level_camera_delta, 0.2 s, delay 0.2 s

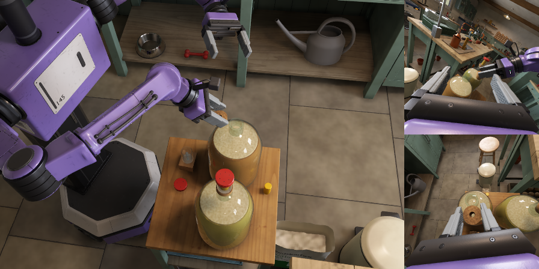R 12 829 556, 62 78 6, 9 1 -100, 41. L 45 772 726, 26 14 -96, -90 -33 -29, 94. Base. Camera 1172, -4 86 51, 100 4 0

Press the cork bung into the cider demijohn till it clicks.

R526501503500500500490 L500500500
